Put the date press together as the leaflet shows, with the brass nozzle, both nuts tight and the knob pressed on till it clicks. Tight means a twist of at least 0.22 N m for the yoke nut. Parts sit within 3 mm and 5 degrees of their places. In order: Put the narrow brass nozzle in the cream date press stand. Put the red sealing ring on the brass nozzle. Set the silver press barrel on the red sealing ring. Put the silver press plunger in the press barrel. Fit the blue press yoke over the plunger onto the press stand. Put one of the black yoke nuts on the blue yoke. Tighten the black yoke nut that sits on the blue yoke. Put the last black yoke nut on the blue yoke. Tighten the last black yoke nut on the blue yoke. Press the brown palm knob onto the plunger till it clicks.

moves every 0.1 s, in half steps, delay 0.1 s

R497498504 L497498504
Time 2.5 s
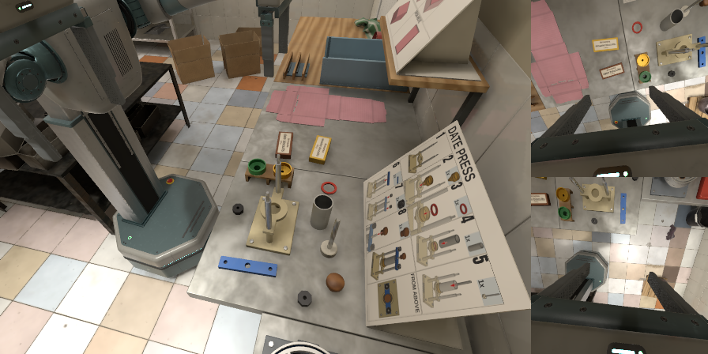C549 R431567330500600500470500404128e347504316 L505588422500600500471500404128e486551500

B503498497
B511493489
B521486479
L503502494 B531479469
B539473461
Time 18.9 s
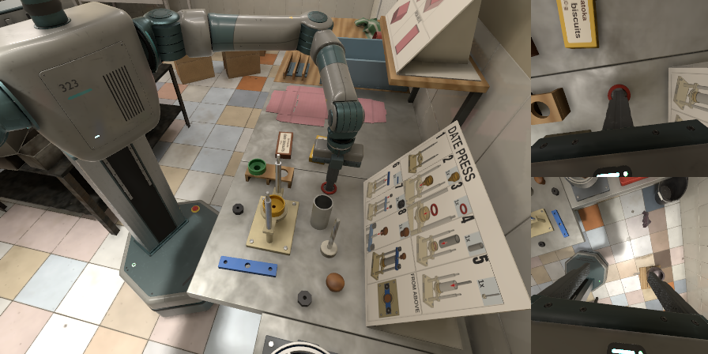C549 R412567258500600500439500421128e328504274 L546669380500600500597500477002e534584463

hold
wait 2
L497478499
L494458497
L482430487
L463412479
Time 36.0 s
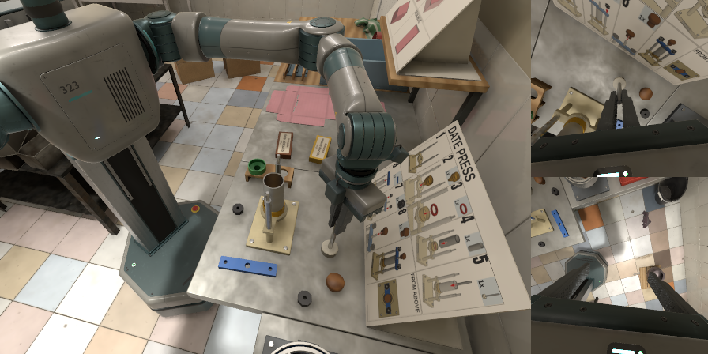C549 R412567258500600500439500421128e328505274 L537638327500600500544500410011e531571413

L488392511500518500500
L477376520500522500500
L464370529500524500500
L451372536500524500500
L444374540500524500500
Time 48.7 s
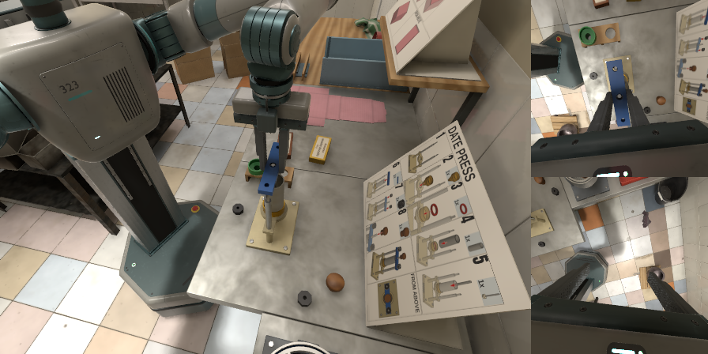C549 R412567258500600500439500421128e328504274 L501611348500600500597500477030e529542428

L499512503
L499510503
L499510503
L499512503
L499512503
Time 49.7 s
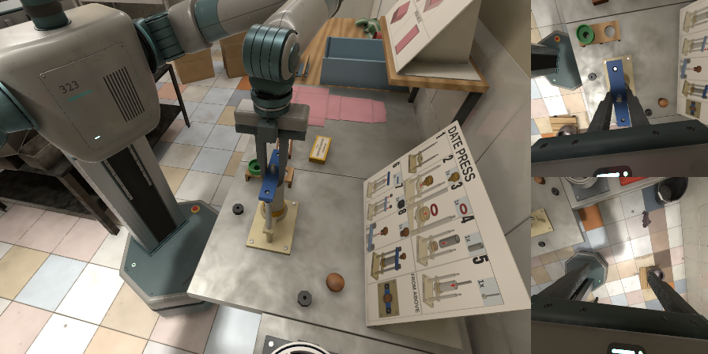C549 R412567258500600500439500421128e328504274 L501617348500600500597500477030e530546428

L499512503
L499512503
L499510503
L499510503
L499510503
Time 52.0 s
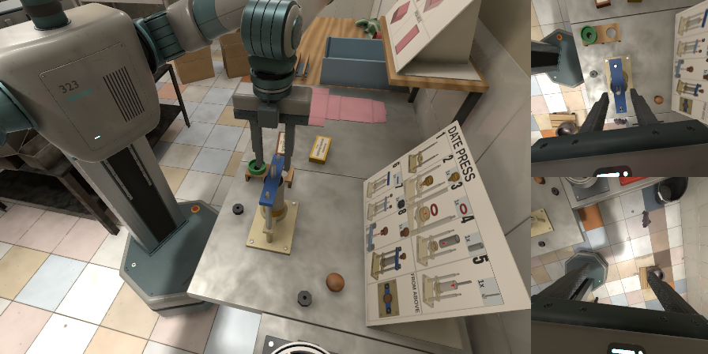C549 R412567258500600500439500421128e328504274 L503606345500600500599500484048e527539426

L541510397500460500500
L543548387500460500500
L539576392499460498500
L533598402499458498500
L529610411498458496500
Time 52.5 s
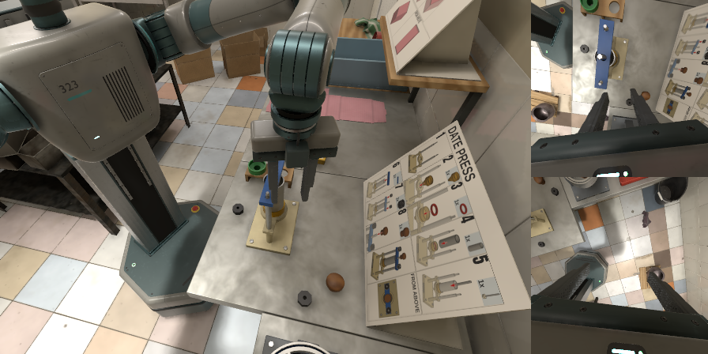C549 R412567258500600500439500421128e328504274 L511615323499600501599501513048e524545407

L526618415496458497500e480566415
L524622418496460497500
L524624418496460497500
L521624422499458498500
L519624428499458498500
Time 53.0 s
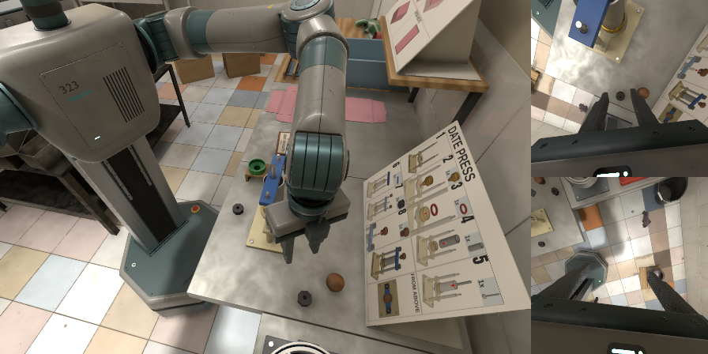C549 R412567258500600500439500421128e328504274 L516640306499600501591500541048e519559390

L516620438499458498500
L511604457496460497500
L505582477496462497500
L503550489496472497500
hold
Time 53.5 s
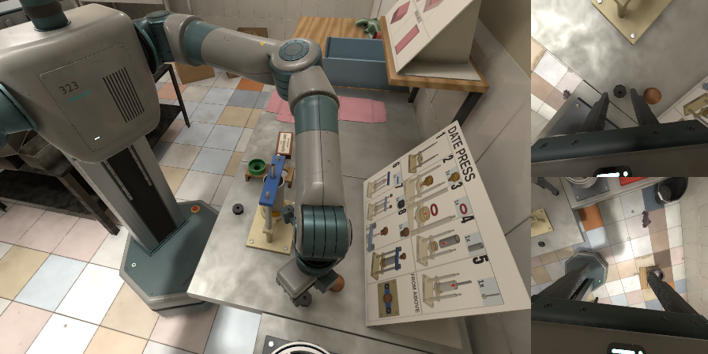C549 R412567258500600500439500421128e328504274 L518660297500600500577500564048e514572380

L501506502
hold
hold
hold
L502514504
L504530503
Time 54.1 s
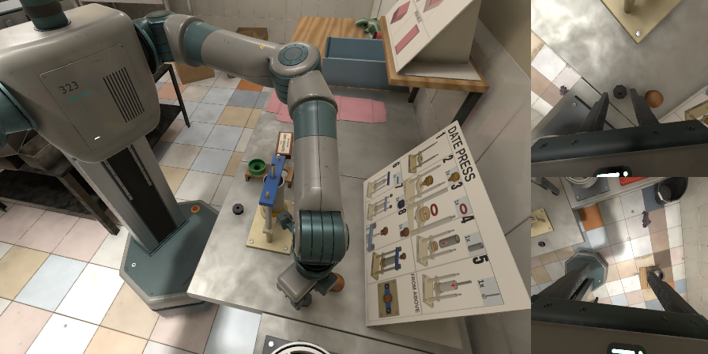C549 R412567258500600500439500421128e328504274 L518661296500600500575500566048e514573380

L502542504
L501540502
L499528503
hold
hold
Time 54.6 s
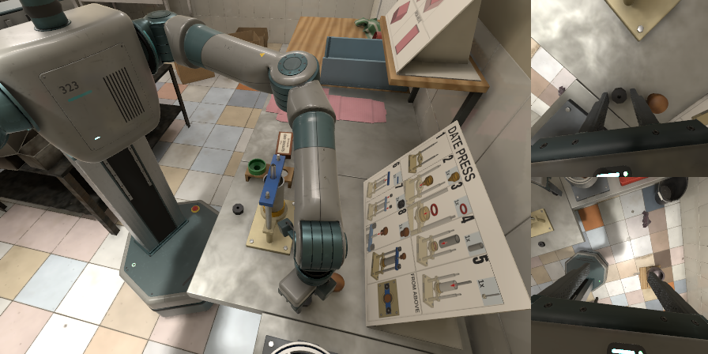C549 R412567258500600500439500421128e328504274 L518668296500600500575500566048e514578379

hold
L499498503500500500475
hold
hold
hold
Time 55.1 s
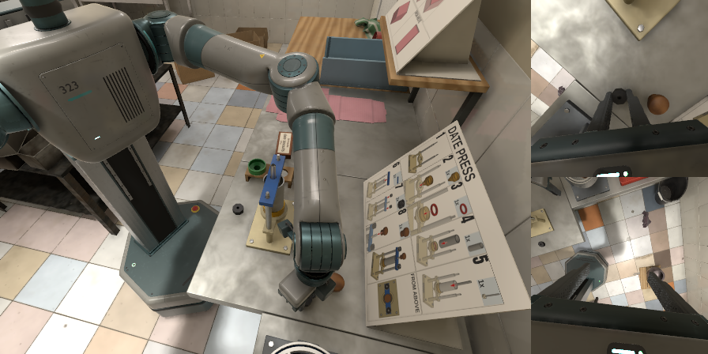C549 R412567258500600500439500421128e328504274 L518668296500600500575500566030e513578379

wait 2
L499478503500498500500
L498458505500496500500
L493426513500488500500
L486402524500482500500
L476386539500476500500
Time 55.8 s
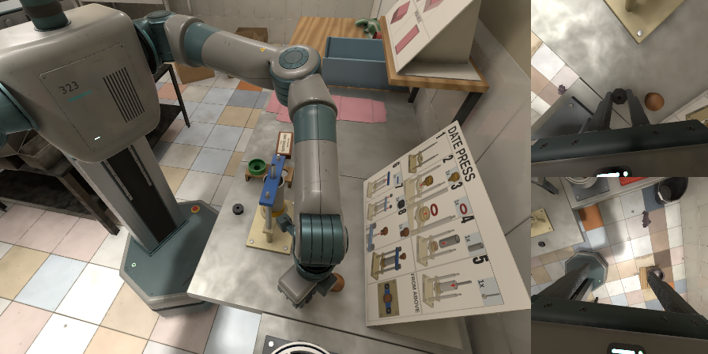C549 R412567258500600500439500421128e328504274 L518659298500600500571500570030e515572381

L468382550501474502500
L463382557501474502500e518414545
L461382558501474502500
L460382561501474502500
L460384561501474502500
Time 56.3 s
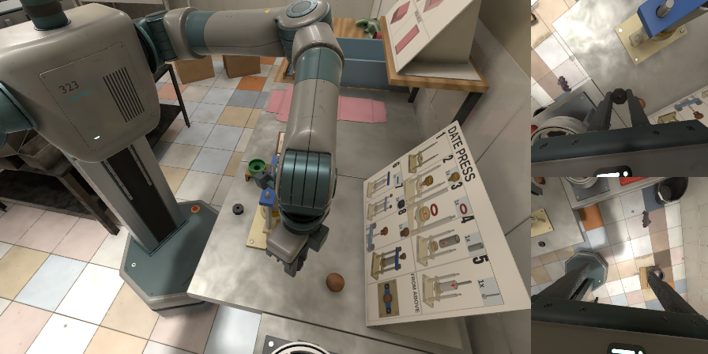C549 R412567258500600500439500421128e328504274 L511635308501600499557500582030e519553392

L460384563501474502500
L458386564503474501500
L455392571501474502500
L452404579501474502500
L450434587501474502500
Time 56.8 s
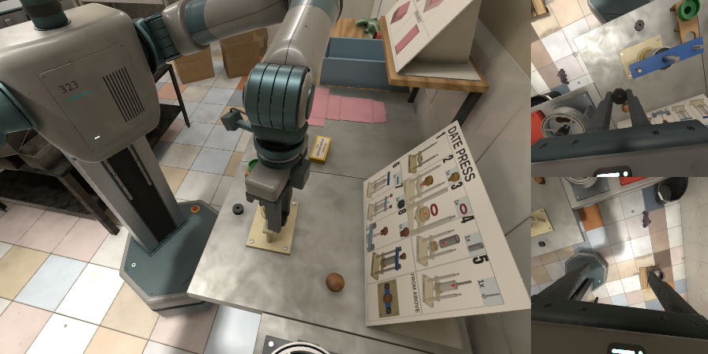C549 R412567258500600500439500421128e328504274 L502613321501600499541501591030e520537405

L451464589503474501500
L458498573503474501500e505476545
L472516552501476502500
L484518529501482502500
hold
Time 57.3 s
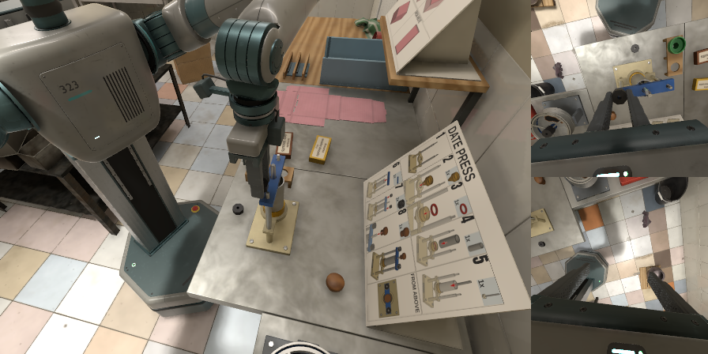C549 R412567258500600500439500421128e328505274 L495610334500600500526500597030e521532414

hold
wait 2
L502498504
L505498502
L510500501
L512500500
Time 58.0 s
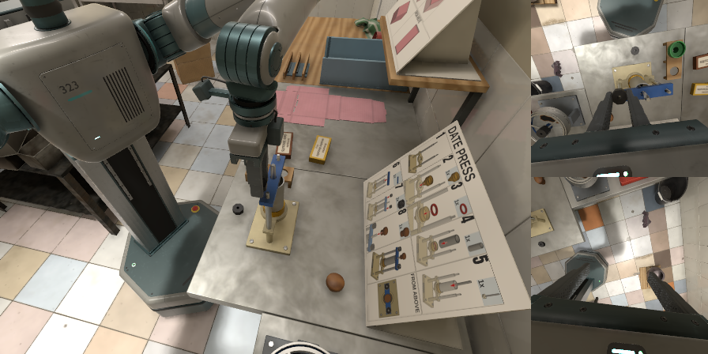C549 R412567258500600500439500421128e328505274 L495611334500600500523500597030e522532415

L512498500
L512498500
L512498500
L513498502
L510500501
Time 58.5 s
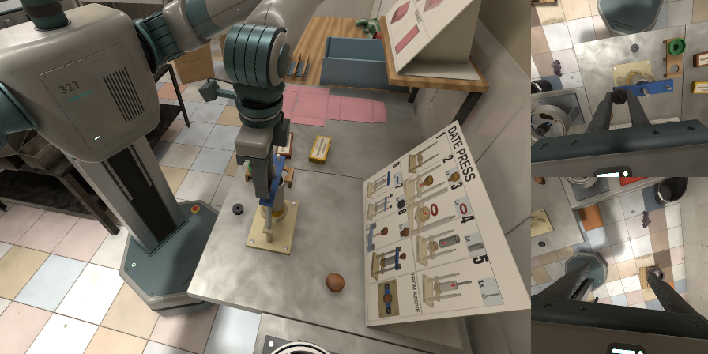C549 R412567258500600500439500421128e328505274 L497611334500600500523500597030e522533415

L508504502
L504508503
L501508502
L499510503
L499510503
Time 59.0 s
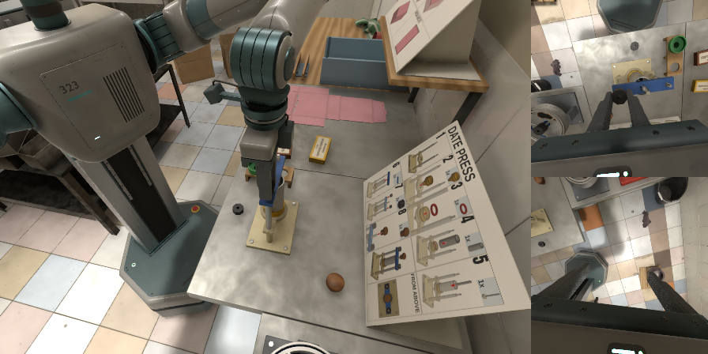C549 R412567258500600500439500421128e328505274 L499613334500600500523500597030e522534415

L497510504
L499510503
L499510503
L499510503
L499508503
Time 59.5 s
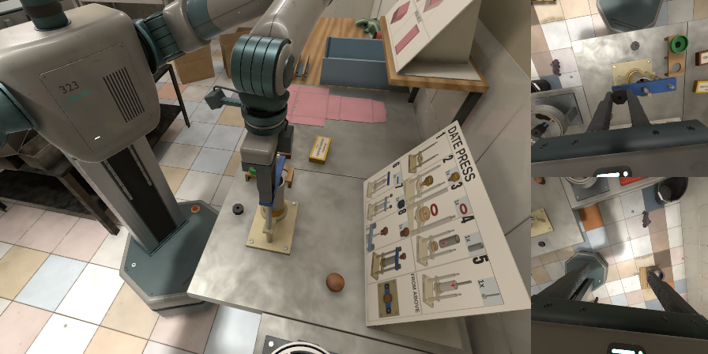C549 R412567258500600500439500421128e328505274 L499615334500600500523500597030e523535414

hold
hold
L499500503500544500500
L499500503500588500500
L500500504500624500500e513532499
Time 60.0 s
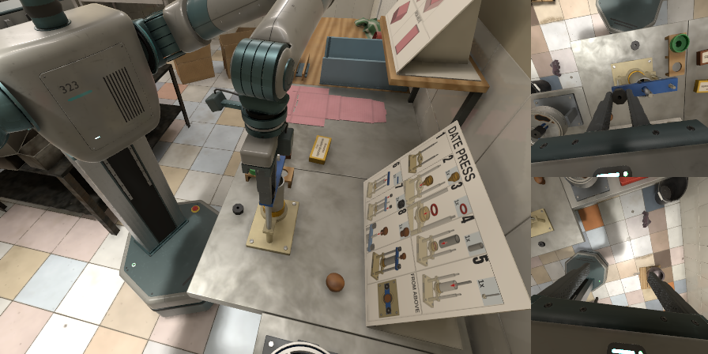C549 R412567258500600500439500421128e328505274 L499616334500600500534500594030e524537414

L500500504500638500500
L500500504500644500500
L500500504500646500500
L500500504500648500500e510532497
L500500504500648500500
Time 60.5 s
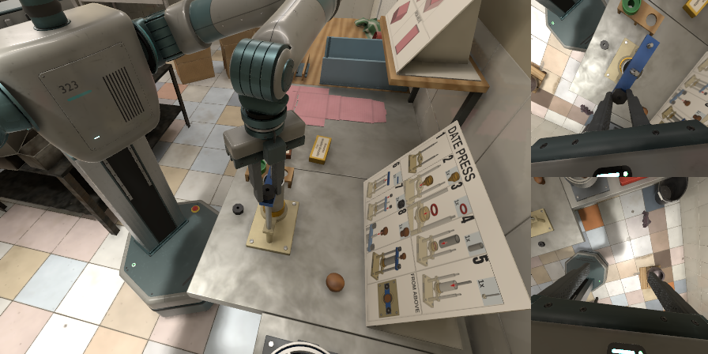C549 R412567258500600500439500421128e328504274 L498616333500600500594500534030e526542414

L500500504500646500500
L500500504500646500500
L501500506500646500500
L503500505500648500500e506528494
L503500505502648499500
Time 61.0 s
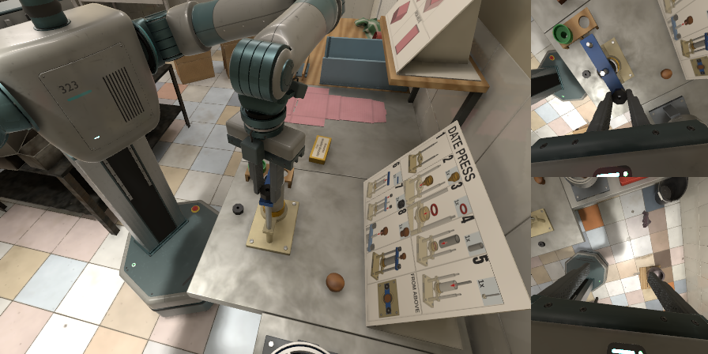C549 R412567258500600500439500421128e328504274 L498616334500600500569500428030e528550414

L503500505502646499500
L503500505502646499500
L502500504500646500500
L502500504500648500500e502524492
L504500503500646500500
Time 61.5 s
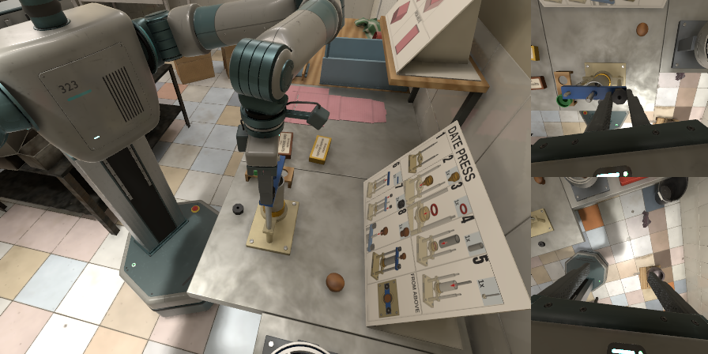C549 R412567258500600500439500421128e328504274 L498616334500600500472500404030e529555413

L504500503500646500500
L504500503500646500500
L504500503500648500500e501518493
L503500501499640498500
L501498502499600498500
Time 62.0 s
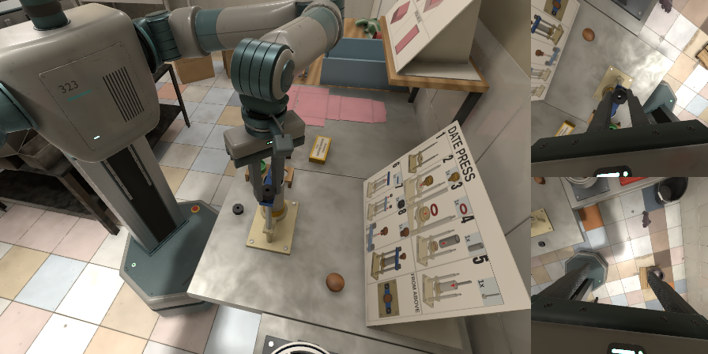C549 R412567258500600500439500421128e328504274 L498616334500600500406500466030e529559413

L501498502499556498500
hold
hold
hold
hold
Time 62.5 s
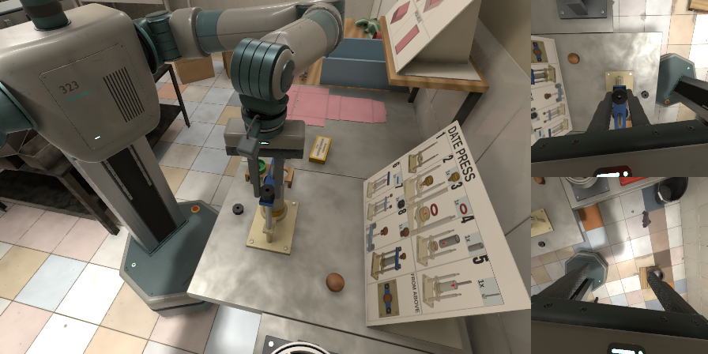C549 R412567258500600500439500421128e328505274 L498616334500600500401500510030e530560412

L501498502500494500514
L501498502500480500510
L501500502500442500500
L499500503499402498500
L499498503499372498500
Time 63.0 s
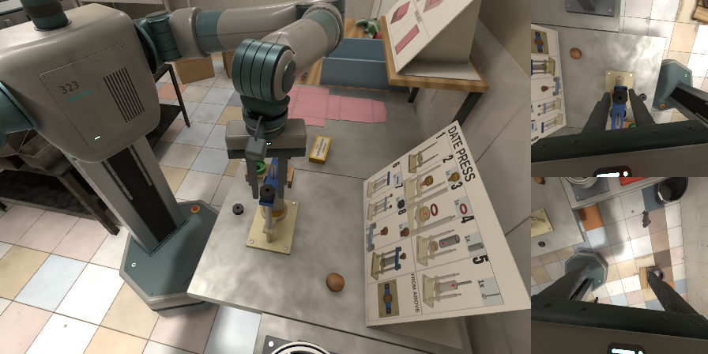C549 R412567258500600500439500421128e328505274 L499616334500600500401500484040e529559412

L499498503500358500500e496476502
L499498503500354500500
L499498503500354500500
L497498504500354500500
L499498503500354500500
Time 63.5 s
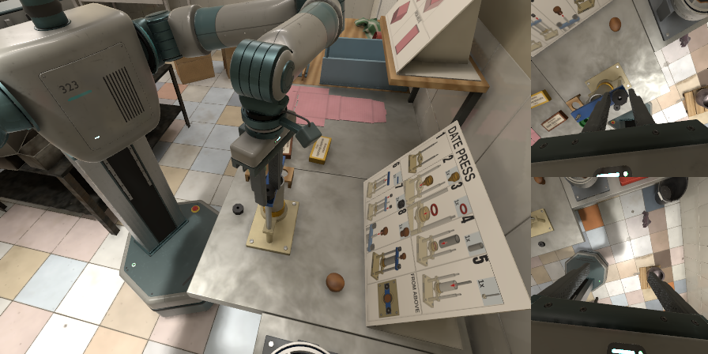C549 R412567258500600500439500421128e328504274 L498616334500600501462501407040e529555413

L500498504500354500500
L499498503500354500500e495474503
L497498504500352500500
L499498503499352498500
L499498503499352498500
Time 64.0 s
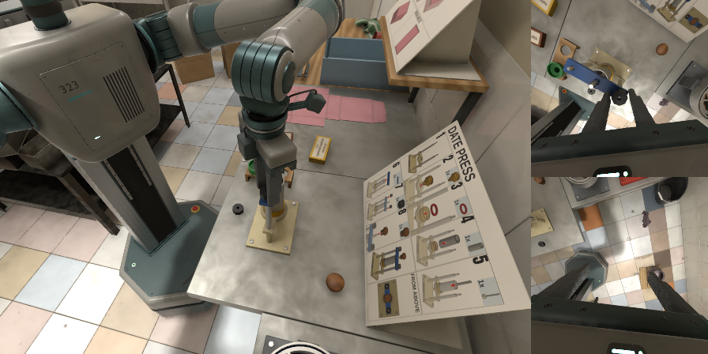C549 R412567258500600500439500421128e328504274 L498616334500600501562501421040e528550413

L499498503500354500500
L499498503498354501500e493472504
L499498503498354501500
L500498504499354498500
L500498504500354500500
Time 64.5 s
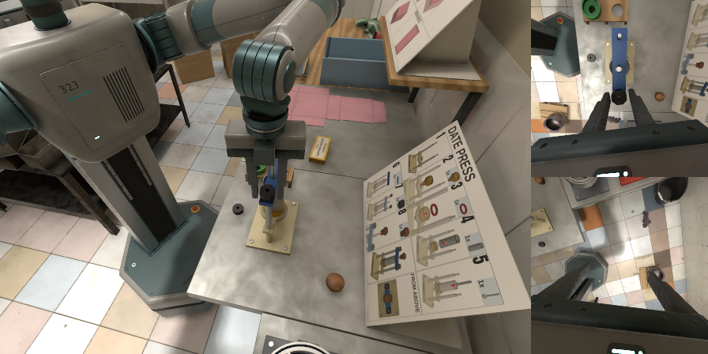C549 R412567258500600500439500421128e328504274 L498616334499600500600501503040e527545414

L499498503500354500500
L499498503500352500500e487466498
L499498503500352500500
L499498503499352498500
L499498503500354500500
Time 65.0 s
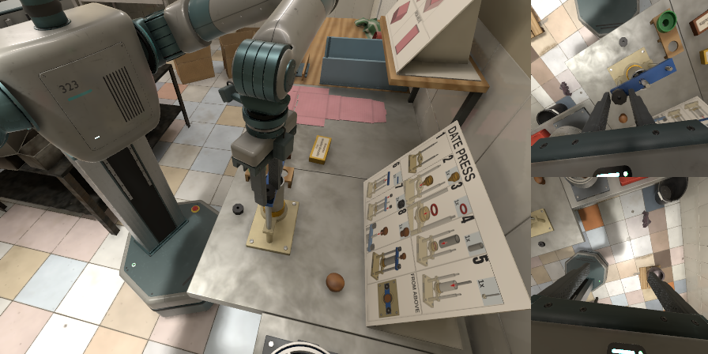C549 R412567258500600500439500421128e328504274 L499616334499600500547500588040e524538415

L499498503500354500500e481462495
L502498504500354500500
L499498503500360500500
L499498503500400500500
L499498503500452500482
